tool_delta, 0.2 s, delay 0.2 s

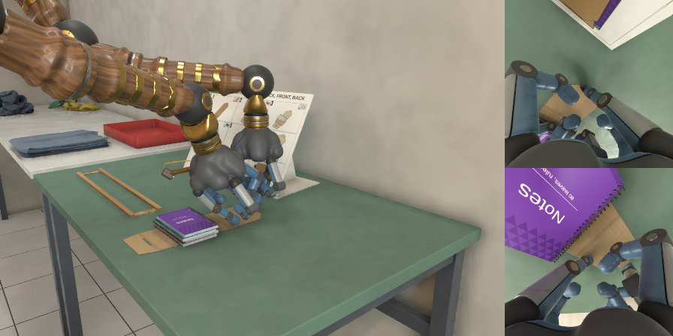R -43 366 877, 27 94 21, 75 -34 57, 15, tips 0 0 179, 34 0 132, 0 34 132, -34 0 132. L 6 356 971, -1 100 0, 82 1 57, 15, tips 0 0 179, 34 0 132, 0 -34 132, -34 0 132. Base. Camera 1184, 0 27 96, 100 1 0

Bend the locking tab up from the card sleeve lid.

R500500502500500500504t500496502i500500501m500500500r500500501 L499487506516500500499t500499500i499500500m500500501r500500500 B500500500
